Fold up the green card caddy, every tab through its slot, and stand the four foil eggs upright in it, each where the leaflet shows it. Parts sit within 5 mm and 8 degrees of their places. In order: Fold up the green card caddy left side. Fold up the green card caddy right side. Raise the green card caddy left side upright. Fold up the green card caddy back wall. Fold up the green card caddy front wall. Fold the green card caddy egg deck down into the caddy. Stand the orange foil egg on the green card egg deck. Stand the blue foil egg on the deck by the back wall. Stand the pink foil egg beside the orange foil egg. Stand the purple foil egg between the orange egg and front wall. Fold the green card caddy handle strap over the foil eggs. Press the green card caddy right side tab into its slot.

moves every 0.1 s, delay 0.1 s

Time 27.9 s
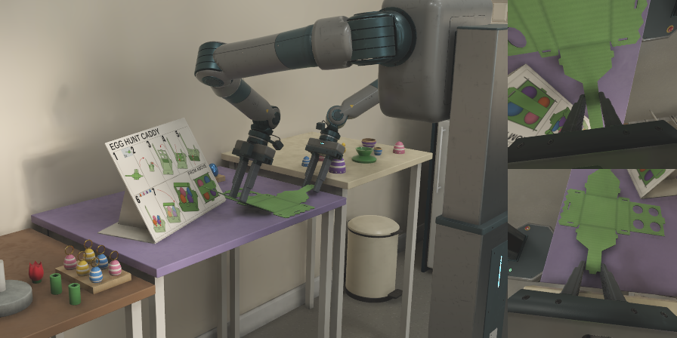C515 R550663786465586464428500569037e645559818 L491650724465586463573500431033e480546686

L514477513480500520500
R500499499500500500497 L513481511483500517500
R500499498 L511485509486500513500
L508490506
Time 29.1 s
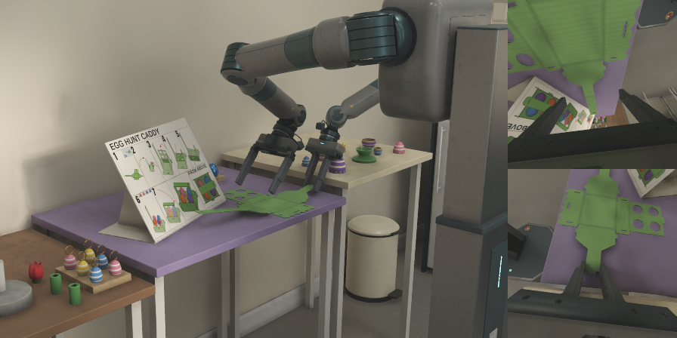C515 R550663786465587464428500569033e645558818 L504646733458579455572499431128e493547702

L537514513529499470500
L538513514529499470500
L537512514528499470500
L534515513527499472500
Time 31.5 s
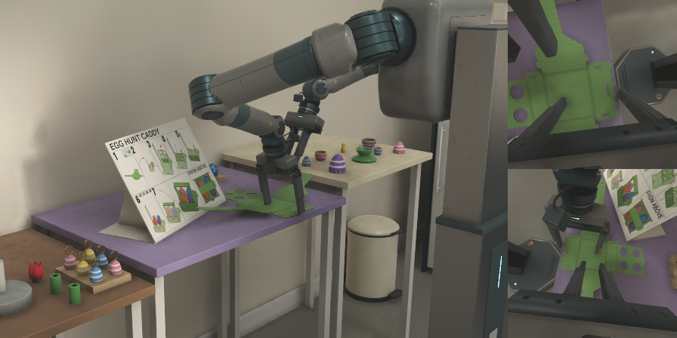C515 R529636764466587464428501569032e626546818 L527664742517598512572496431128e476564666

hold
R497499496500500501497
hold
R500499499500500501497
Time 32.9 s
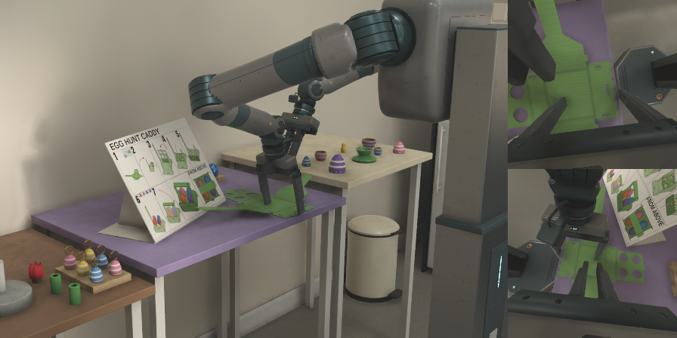C515 R526636761465587464428500569020e623547817 L527664741517598512572496431128e476564666

R535516536500499500500
R537518538 L501501499
R535518536
R532519532e530504503
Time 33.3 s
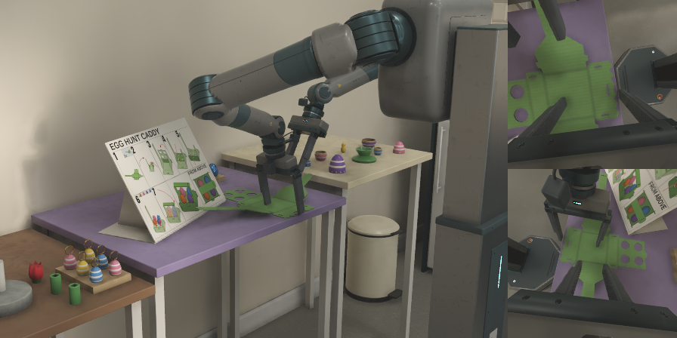C515 R536641771466586463427500569050e634549819 L527664741517598512572496431128e476565666

R526519526e522505501
R521520520
R515520514
R511519510
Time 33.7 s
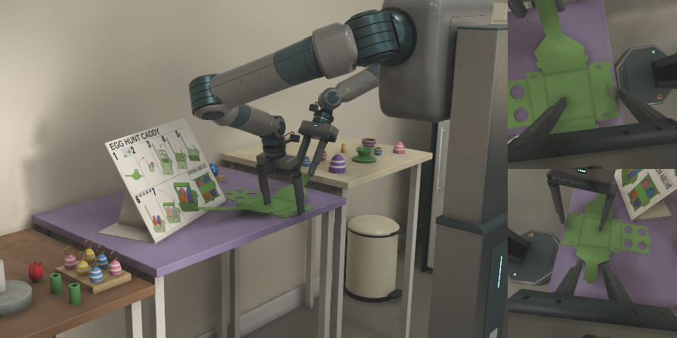C515 R545647780466586463427500568050e643551820 L527664742517598512572496431128e476565666

R507515507
R505511505
R503506503
hold
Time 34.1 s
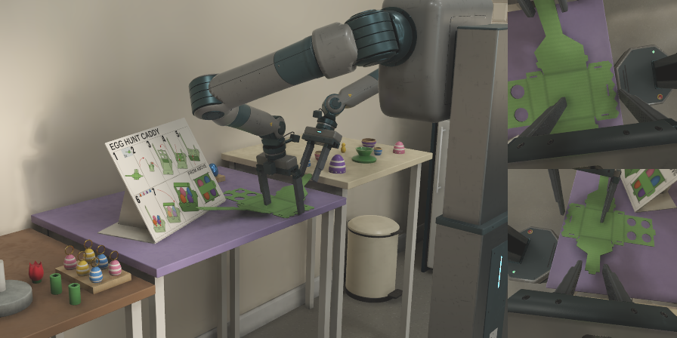C515 R547653784466586463427500568050e645554819 L527664742517598512572497431128e476565666

hold
hold
R500500499500500500497
R500499499500500500496
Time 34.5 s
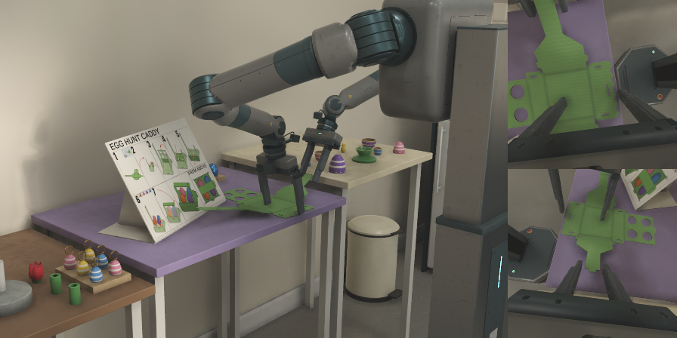C515 R548653784466586463427500568050e645554819 L527664742517598512572497431128e476565666

hold
R500499498501500500497
hold
R500499498500500500497
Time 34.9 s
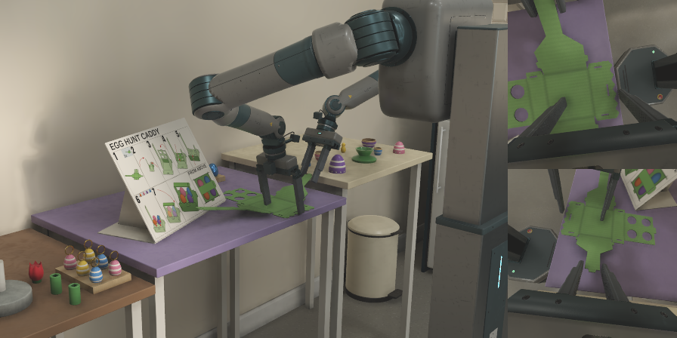C515 R548653784466587463427500568043e645554819 L527664742517598512572497431128e476565666

hold
R501499499500500500497
hold
R501499499500500500497
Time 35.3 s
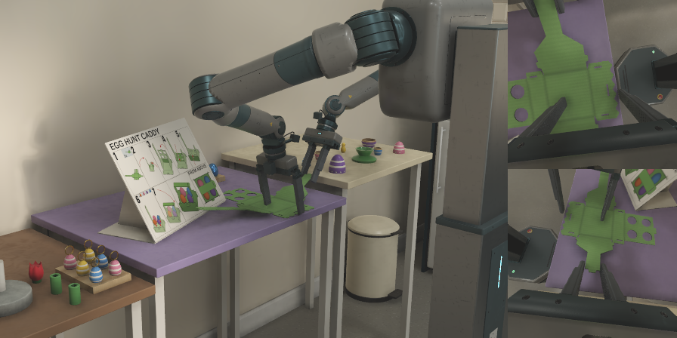C515 R548653784466586463427500568037e645554819 L527664742517598512572497431128e476565666

hold
R500499499500500500497
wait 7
R499499498
hold
hold
R497494496
R494488493
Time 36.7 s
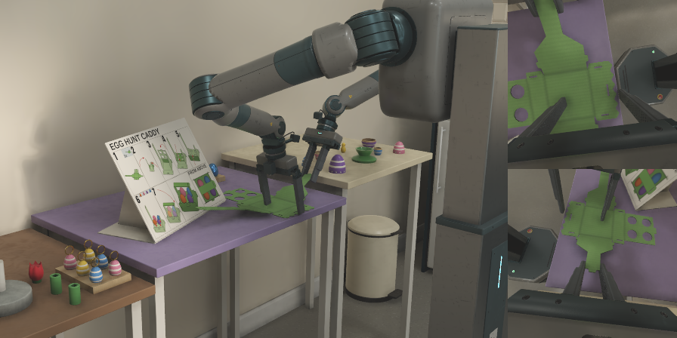C515 R548653784466587463427500568033e645554819 L527664742517598512572497431128e476565666

R491480489
R487475485500500500496
R483472481500500500509
R479470476 L501501499
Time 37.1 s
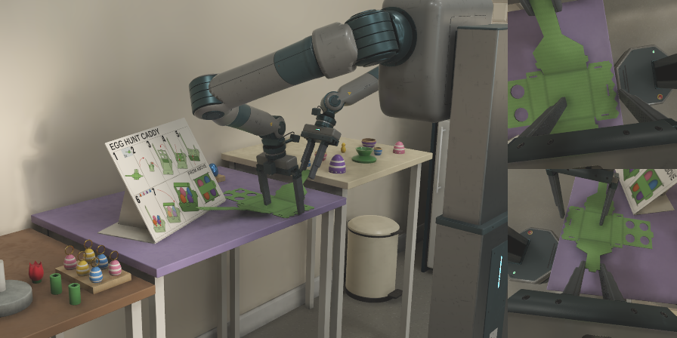C515 R546649782466587464427500569034e643552820 L527664742517598512572497431128e476565666

R476471473
R474474470e471489499
R473478469
R472482468
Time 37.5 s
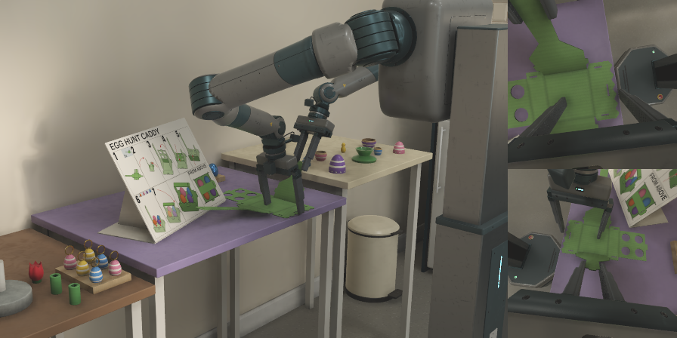C515 R539640774466587464427500569034e637548820 L527664742517598512572497431128e476565666

R473487469499499501500
R474492471
R478495474
R482498478
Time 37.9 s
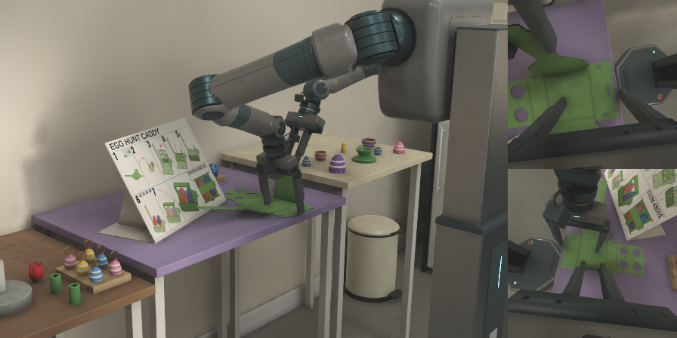C515 R530636765466586463427500568034e627547819 L527664742517598513572497431128e476565666

R489499486500500500500
hold
R498499496
hold
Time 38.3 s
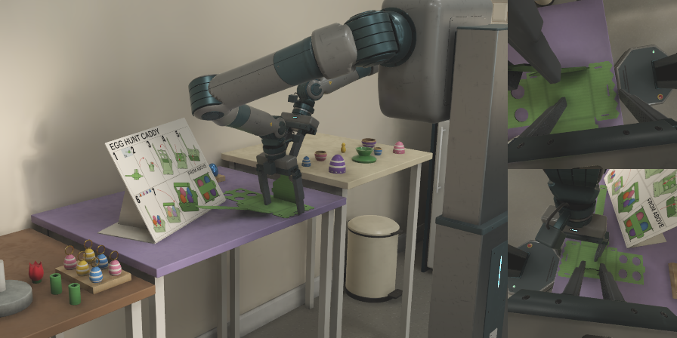C515 R525636760466586463427500568034e622548817 L527664742517598513572497431128e476565666

hold
hold
R501499499500500500490
hold
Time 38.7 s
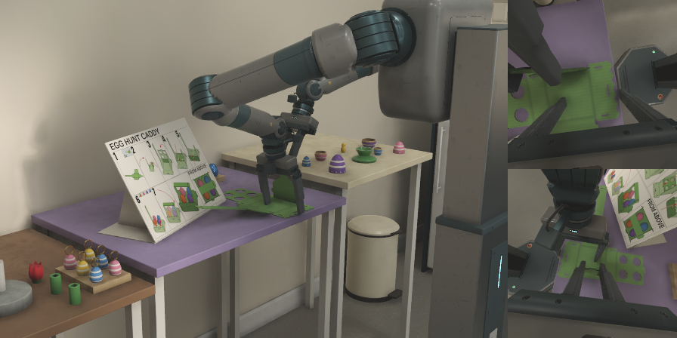C515 R525636760466586463427500568034e621548817 L527664742517598513572497431128e476565666

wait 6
R502499499
hold
hold
hold
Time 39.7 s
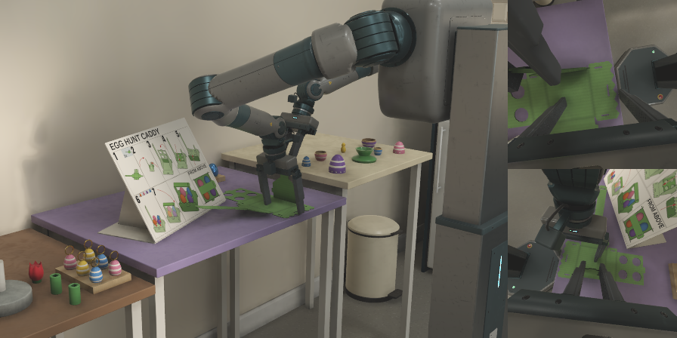C515 R525636760466586463427500568033e622548817 L527664742517598513572497431128e476565666

R500498500499500499500 L500497498
R500497502497500499500 L501495498500500499500
R497496505495500497500 L501496498504499499500
R496495506494500495500e490499497 L502497499509499499500
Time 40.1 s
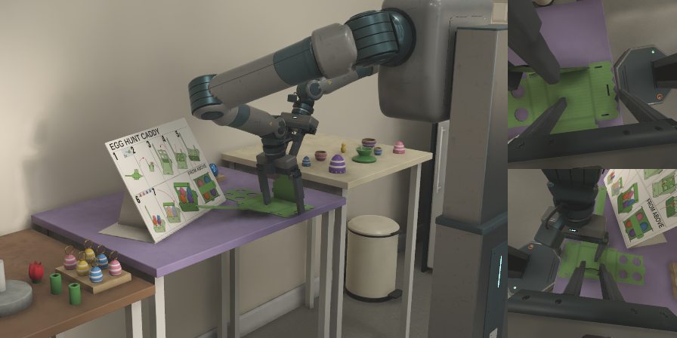C515 R525635760466586461427502568033e622548817 L527663741517598513572496431128e475564665

R495495505495500494500e489498497 L501498499510498501500
R496496503496500495500 L499497500509498503500
L496496503
L495496505
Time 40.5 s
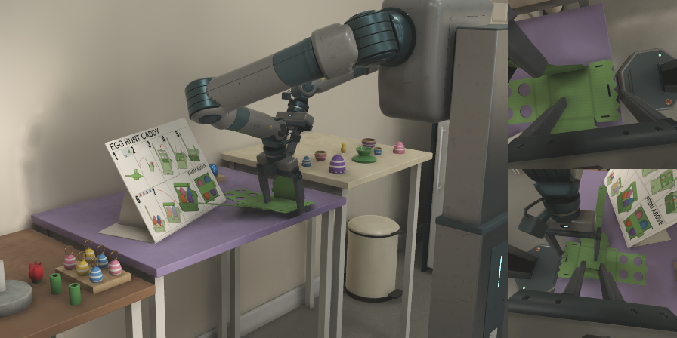C515 R524634762471585456427510568033e620548816 L527663741516596522573504432128e474566660

L496493505502500501500
R501500499 L497490504
R502500497501500501500 L496486503
R504501495502500502500 L495484504
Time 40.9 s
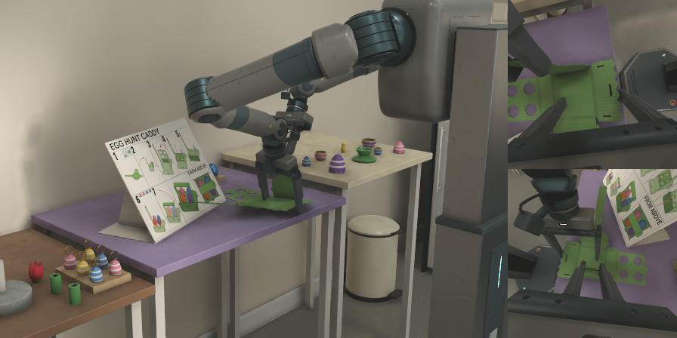C515 R523634763471585457428510568033e619548816 L525661743515596524573506432128e474565660

R505502494503499503500 L494483506
R507502494504499504500 L492483508
R507502493504499504500 L489484510
R507502494503499503500 L488486511
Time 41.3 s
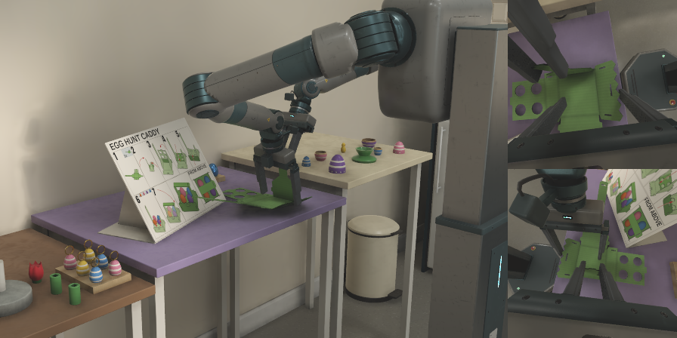C515 R524635761467586461427504569033e621547817 L524656745515596524573506432128e473563660

R505501494502499502500 L490490508
hold
hold
R501499498500500500500
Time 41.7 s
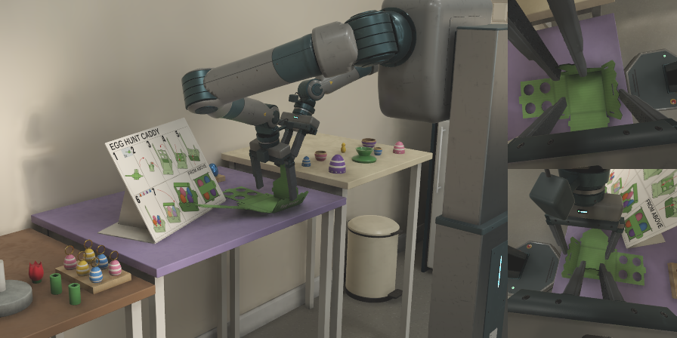C515 R525635760465586463427500568033e622547817 L521653747515596524573506432128e472560661

L500499500
hold
R501499499
L501498499
L503492497
L505483494500498500500e496489499
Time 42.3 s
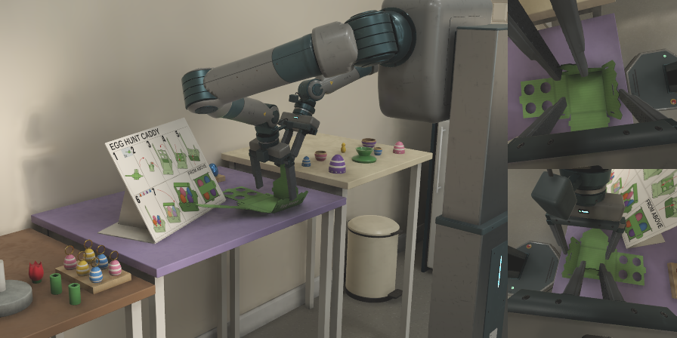C515 R526636760465586463427500569033e622547817 L521653747515596524573506432128e472560661

L504474489499492500500
L502468482498484499500
L498468477497474498500
L495470474496467498500
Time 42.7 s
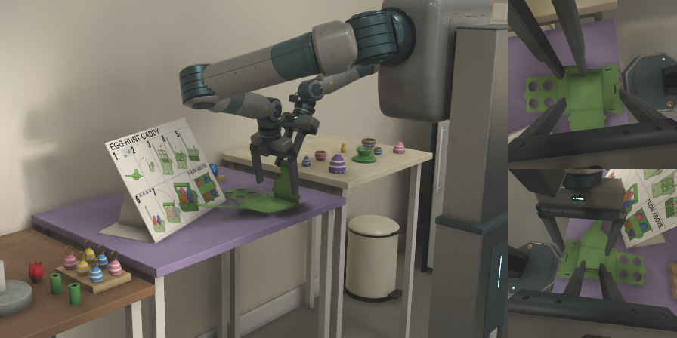C515 R526636760465586462427500568033e622547817 L521647745513596524578506437128e470556659

L492472472496462498500
L491473472495460498500
L491474472495459498500e495494485
L491473475495459498500
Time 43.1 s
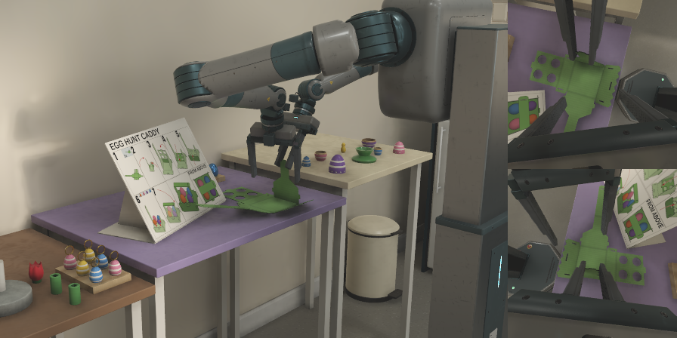C515 R526635760465586462427500568033e622547817 L519638737506597524595502470128e468555652

L492472480497459498500
R501499500499500500500 L494471486499459498500
R502496505493500498500 L496469493501459498500
R502493511485501496500 L497468498501459499500
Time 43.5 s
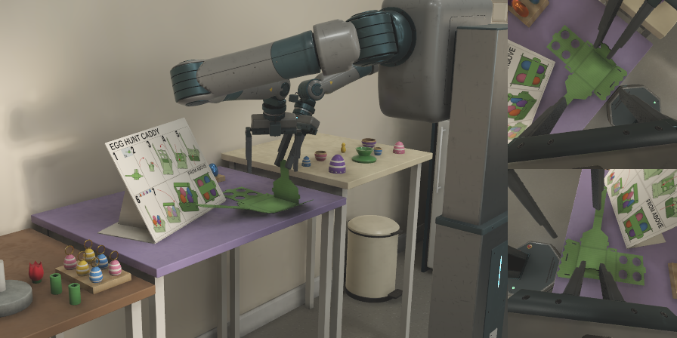C515 R526635760465586462427500568033e622547817 L517629730498598521599499514128e467553649

R502490518475502493500 L498467502502459499500e502494516
R502489524466504491500 L499469504502461499500
R502492528460506489500 L500474504502468499500
R502496530456508487500 L499480503502476499500
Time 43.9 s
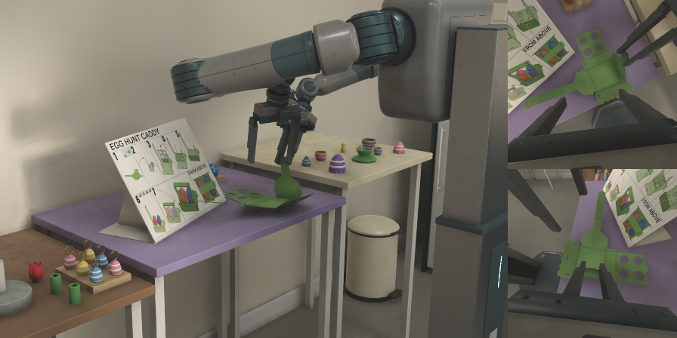C515 R526633765469578446429519568033e626552817 L515620730490597521583496555128e467552652

R503502529456511487500 L499488501501485500500
R503507526459512486500
R504510521465512487500 L501497499
R504510516473510489500
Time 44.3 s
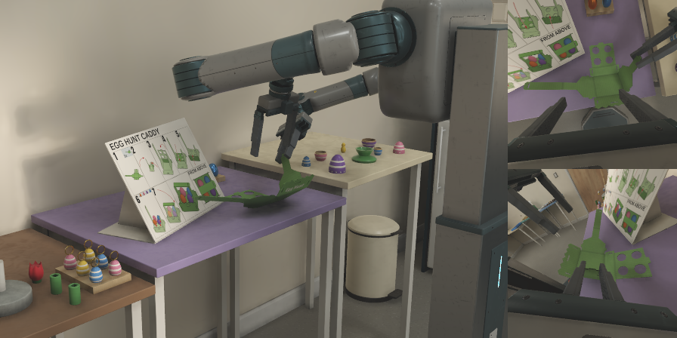C515 R526633775471549418440558556033e623568811 L515615731486597520569495572128e468551655

R503505506489505495500
R501498495504499502500
R499492484520493507500
R498489478530489511500
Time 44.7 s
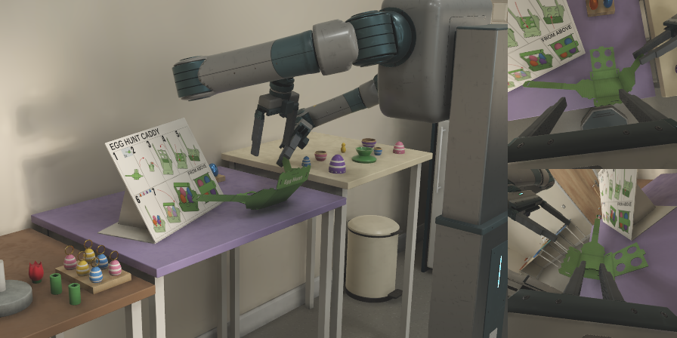C515 R527635779468534412449573547033e619574806 L515615731486597520569495572128e468551655

R498491473538488513500e515455524
R499495469542488513500 L500501499
R499501468543490513500 L499511499
R500506469542492513500 L498525499
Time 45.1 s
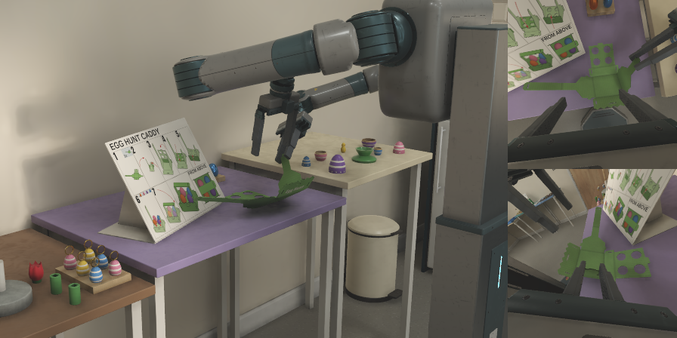C515 R526632771472561426435545562033e625562814 L515614731486597520569495572128e468551655

R500510473537495512500 L496545499
R499511477530497510500 L494562500e508533490
R499509484520498507500 L493574500e510538488
L493577500e511538488
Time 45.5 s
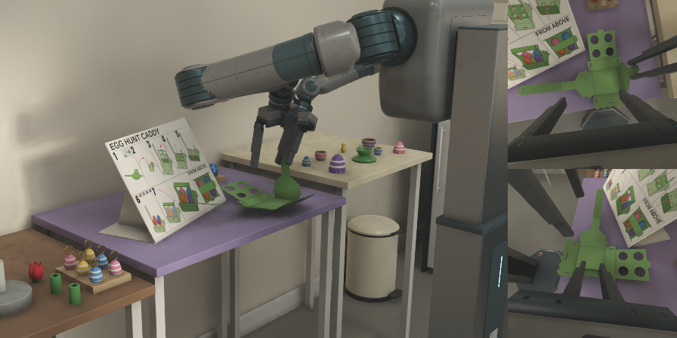C515 R526634762467583455428508569033e623547817 L514626731486597519569495572128e469558653

L494567499
L496552498
L498532498
hold
